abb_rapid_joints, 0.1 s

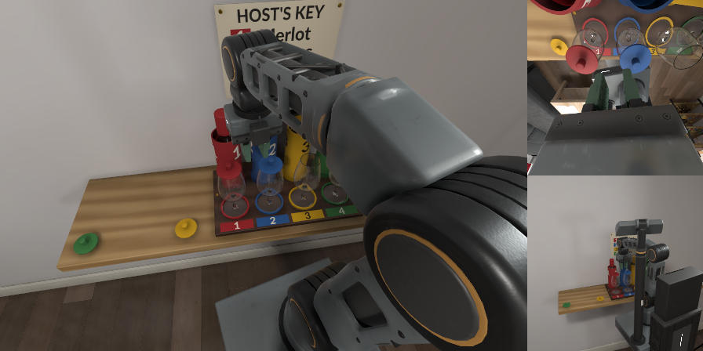R joints -5 -13 114 0 79 7, 359 25 232, 0 0 -100, -4 -100 0, 26. Torso joints 369. Base. Camera 11 139 592, 60 -23 -77, -36 -93 0
MoveAbsJ [-4.9,-13.4,113.9,0.0,79.4,7.1], vmax, fine, tool0;
g_MoveTo 25.8;
Set_torso [368.8];
Set_base [0.0,0.0,0.0];

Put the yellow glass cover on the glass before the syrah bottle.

MoveAbsJ [-14.4,-11.7,111.8,0.0,79.8,8.1], vmax, fine, tool0;
